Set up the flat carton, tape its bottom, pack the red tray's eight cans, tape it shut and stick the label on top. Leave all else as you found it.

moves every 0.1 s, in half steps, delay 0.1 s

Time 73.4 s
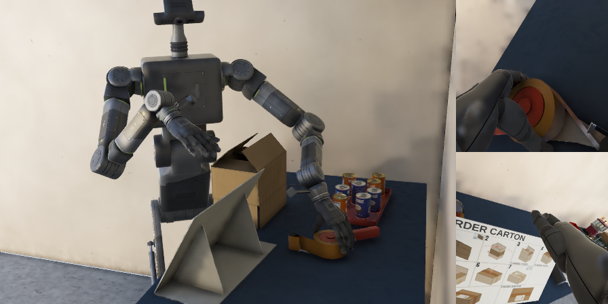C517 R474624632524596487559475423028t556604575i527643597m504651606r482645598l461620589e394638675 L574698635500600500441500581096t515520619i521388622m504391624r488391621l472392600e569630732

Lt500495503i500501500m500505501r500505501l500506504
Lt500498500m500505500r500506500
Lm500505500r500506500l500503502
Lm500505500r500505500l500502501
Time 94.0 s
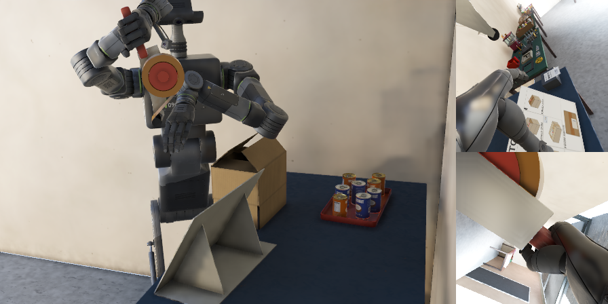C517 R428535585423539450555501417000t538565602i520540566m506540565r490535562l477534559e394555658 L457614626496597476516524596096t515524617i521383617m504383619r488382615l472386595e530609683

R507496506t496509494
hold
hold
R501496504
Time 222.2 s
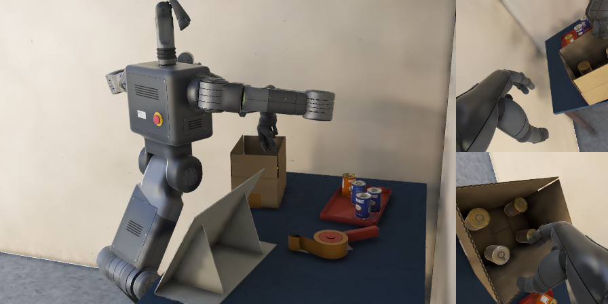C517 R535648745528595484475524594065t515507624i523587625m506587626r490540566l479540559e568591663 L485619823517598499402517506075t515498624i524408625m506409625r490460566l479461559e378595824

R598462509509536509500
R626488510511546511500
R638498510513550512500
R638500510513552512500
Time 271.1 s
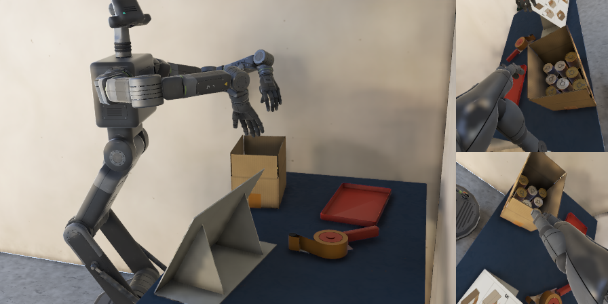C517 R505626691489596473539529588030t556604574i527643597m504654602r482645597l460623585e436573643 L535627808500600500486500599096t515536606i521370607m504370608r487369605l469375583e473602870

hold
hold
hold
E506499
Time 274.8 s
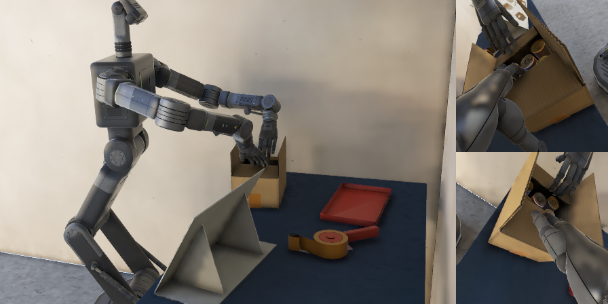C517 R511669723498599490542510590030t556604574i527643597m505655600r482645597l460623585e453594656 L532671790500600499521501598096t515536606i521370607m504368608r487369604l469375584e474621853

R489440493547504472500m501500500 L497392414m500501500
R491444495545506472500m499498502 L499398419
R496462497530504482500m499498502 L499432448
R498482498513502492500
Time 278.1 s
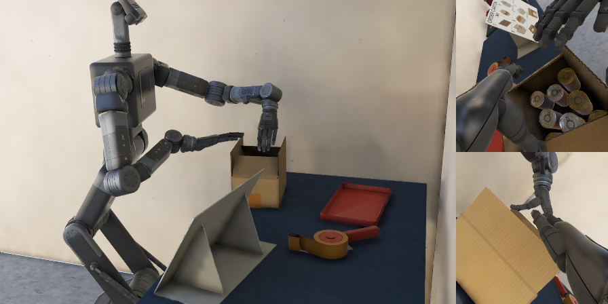C517 R491662754567574505572434520030t556604574i527643597m505653602r482645597l460623585e403657678 L530657763500600500521500598096t515536606i521370607m504369608r487369604l469375584e482616837

R500510500 L500582498
R500510502 L498580500
R500520502 L499566504
R500530500 L499548504i500501501
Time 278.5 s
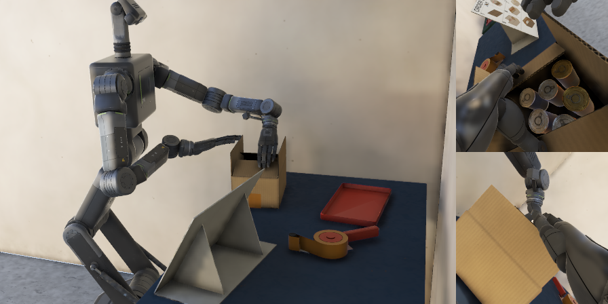C517 R490665755569573504570432521030t556604574i527643597m505653602r482645597l460623585e400657679 L530673761500600500521500598096t515536606i521370607m504369608r487369604l469375584e480622833

R508536499 L499530504i500501500m500501501
R520534495 Lt501501499
R536526495 Lm501502502
R547516492500500502500e534496500 Lt501501499
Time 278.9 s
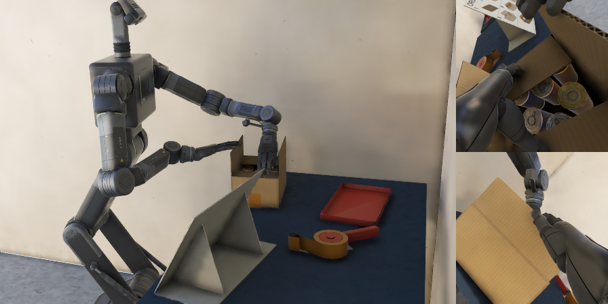C517 R491671755569573504570432521030t556604574i527644596m505653602r482645597l460623585e399658680 L530678760501600499520501598096t514536607i521371607m504369607r487369604l469375584e479624832

R557516490502500512500e550492495 L501504506t501502499
R563518488503498522500i500497503 L501494506m501502502
R551522491506498528500i500497504 L501450506m501502502e510478517
R535524493506498529500i500496505l501499502 L501404508t500502499e518460528
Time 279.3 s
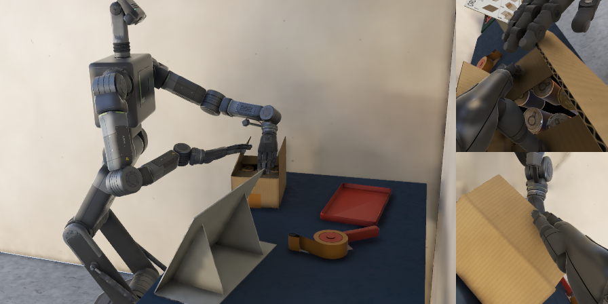C517 R501674753565576506573435521031t556604574i527646594m505653602r482645597l460624584e407657679 L530677760501600499520501598096t515536606i521371607m504369608r487369604l469375584e479624832

R524530497506500533500 L501372508t500500499e522448529
R522540495505500538500r500497503l501499501 L497368510t500499500m500499499
R518552496505500542500i499497503r500495506l501497503 L503388538i502498499
R508554499507500537500i499497504r500499502l501496505 L512426573
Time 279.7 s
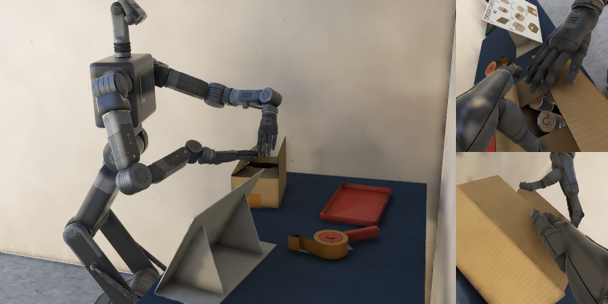C517 R506679752550586509584449519030t556604574i527644596m505653601r483646596l460624584e415654678 L530656762500600500520500598096t515537605i521371607m504371609r487369604l469375584e482615837

R502546502506500528500l501496504 L501468601498504500500
R496530503502500518500l500499500 L485502615500510500500
R494512503501500508500i499497503l500501498 L468528625500514502500
Ri499496503r500500499l499501497 L464536624500516502500
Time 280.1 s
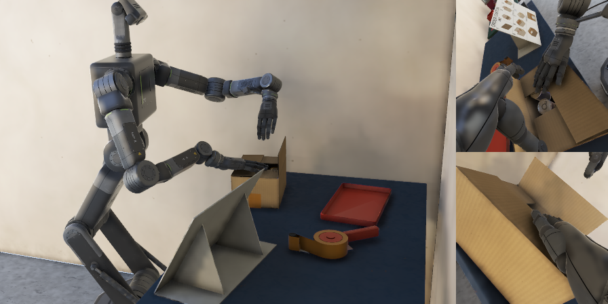C517 R508688751534593512592464517029t556604574i527642599m505653601r483645597l461621588e420653678 L530648780501600500523500597096t515536606i521370606m504369608r487369604l469375584e480613850

R494506501i500497502r500499500l500501497 L465546618500514500500e452510579
Ri500500499l500501497 L468552607500514500500
Rr500499501l500501496 L476574578
Rr500499502l500501496 L485592542502506502500
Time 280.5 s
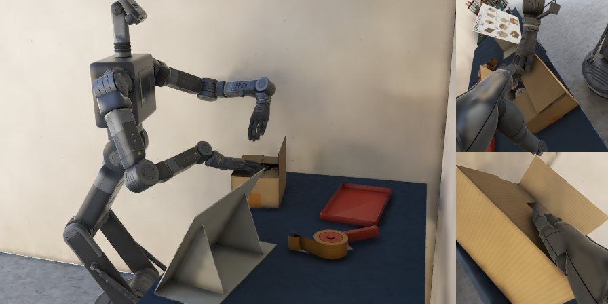C517 R508688751534593512592465517028t556604574i526640600m505653601r482645596l460622587e420652678 L524657803501600499533501594096t515536606i521370606m504369608r487369604l469375584e470615865

Rr500499502l500501496 L494592513
R494496499500500500500i501499501l500501499 L496574503
R484460502497498490500r500498503l500502500 L498544498
R478420505495498480500l500501501e492498489 L498518498
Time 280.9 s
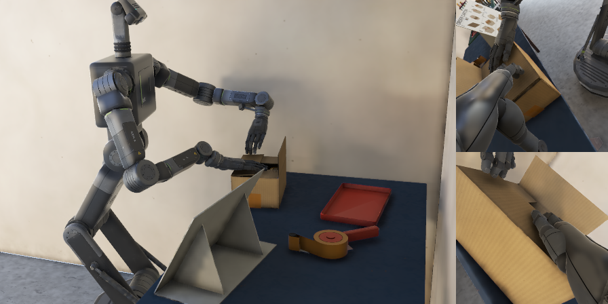C517 R508688752534593512592464517030t556604574i526643597m505653601r482646596l460623583e420653678 L522674809500600500535500594096t515536606i521370606m504369608r487369604l469375584e467621865

R506394513i500501500r500499500l500499502e528488496
R547398518499498496500r500500499e570476511 L497506496m499502502
R586406525503496510500i500501499e606460526 Lm500502503
R602420525505494522500 Lm500503503
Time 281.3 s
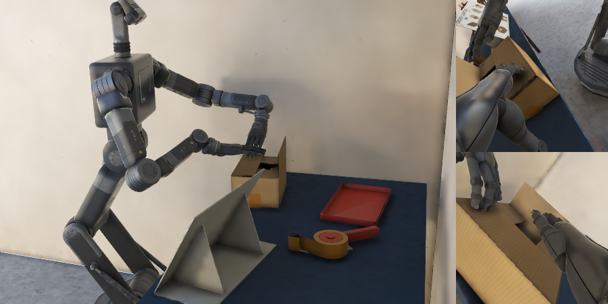C517 R509670754542590511588457519030t556604574i527643597m505653602r482644598l460623585e425651678 L522676809500600498535502594096t515536606i521370606m504368606r487369604l469375584e466622865

R605442518506496533500 L500506498504500499500
R592468508507500539500 Lm499504503
R555486503508502527500 Lm499504504
R520494499
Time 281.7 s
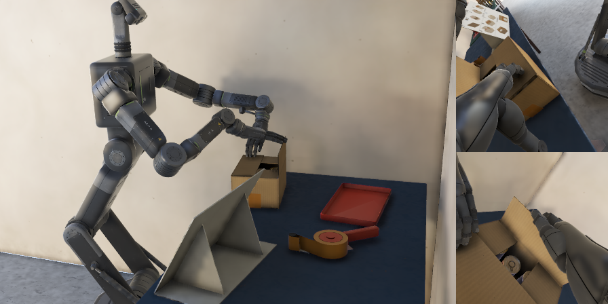C517 R529659758522596515595475519030t556604574i527643597m505653602r482645597l460623585e447639686 L522677809500600497536503593096t515536606i521370606m505368607r487369604l469375584e466622865

R500498498502500502500 L496502497m498505504
hold
Lm498505504
Lm499505503
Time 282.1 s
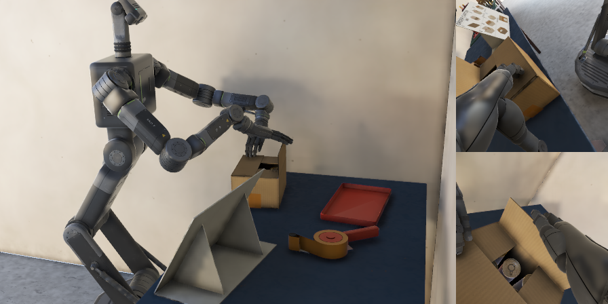C517 R531659758517597517596480519030t556604574i527643597m505653602r482645597l460623585e449638687 L522676809500600497536503593096t515536606i521370606m504369608r487369604l469375584e466622865

hold
hold
R497500496
Lm499506504
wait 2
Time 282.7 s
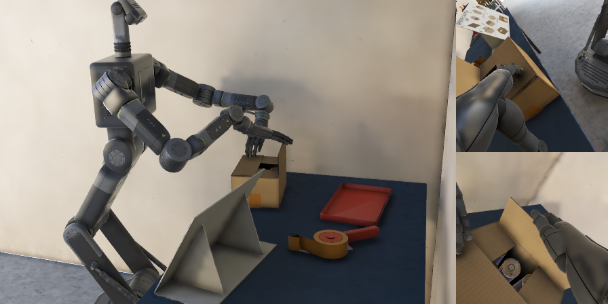C517 R531659758517597517596480519030t556604574i527643597m505653602r482645597l460623585e449638687 L522676809500600497536503593096t515536606i521370606m504369608r487369604l469375584e466622865

R499518496500500502500
R497534494
R484536498500500500500
R466520502499500494500 Lm498506504
R450514507499500492500i500499501
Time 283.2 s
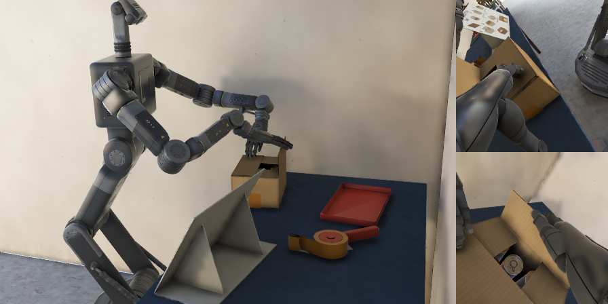C517 R531664758517597517596480519030t556604574i527644596m505653602r482645597l460623585e447639687 L522676809500600497536503593096t515536606i521370606m504369608r487369604l469375584e466622865

R442520508499498490500i500499502
R442534508496498484500l500499501e450532484 Lm498507504
R444546505495498478500e442536485
R444554507495498480500i500496505e438536492
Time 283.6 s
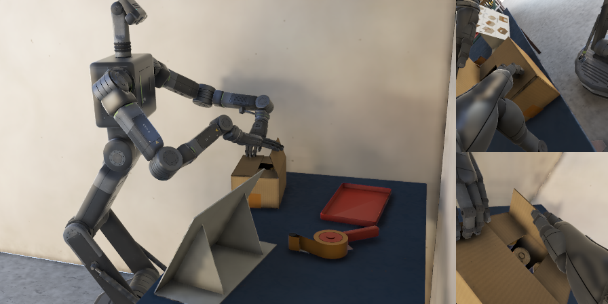C517 R522668759524596516594473520031t556604574i527646593m505653602r482645597l460624584e440645685 L522676809500600497536503593096t515536606i521370606m504369608r487369604l469375584e466622865

R446558507
R458558505499500496500i500495506l500499502
R468558504
R476558503i500495506l500499501 Lm499507504
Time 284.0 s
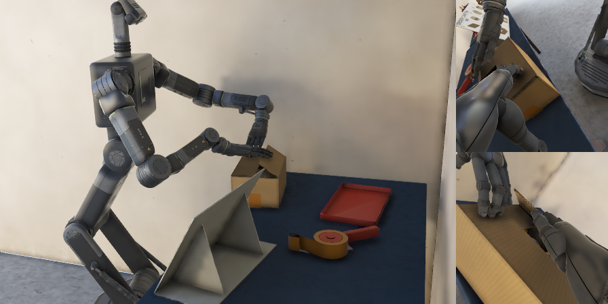C517 R513678761533593514591465521031t556604574i527646594m505653602r482645597l460623585e429651684 L522676809500600497536503593096t515536606i521370606m504369608r487369604l469375584e466622865

R480556501501500504500i500496504
R486540500i500496504m500499501r500499501
Ri500497503
Rm500499502r500499502
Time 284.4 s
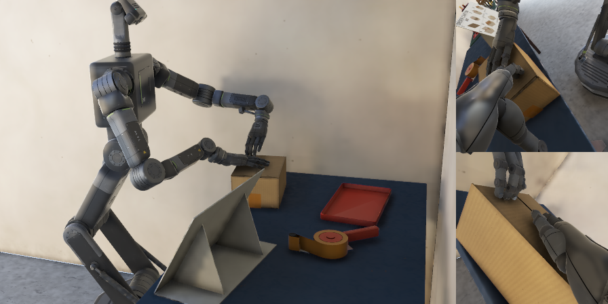C517 R510687761533593514591465521030t556604574i527643597m505654600r482646596l460622586e424654685 L522676809500600497536503593096t515536606i521370606m504370608r487369604l469375584e466622865

Rl500500499
Rm500498503r501498503l500500499
R502482498500500502500l500500499
R516434496r501498502l500500498e535482489
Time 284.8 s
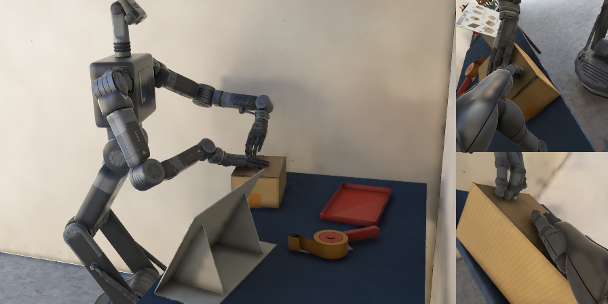C517 R510687761533593514591464521030t556604574i527643597m504655600r482646596l460622586e424654685 L522676809500600497536503593096t515536606i521370606m504370608r487369604l469375584e466622865

R525388493l500501497e555468487 L498486498
R523366493501502506500l499503495e567460489 L498454498
R514372496501502510500i500501500m500500499l499502497e564458498 L500414498
R504388499502500512500i500502498e559462504 L500386500m500504502
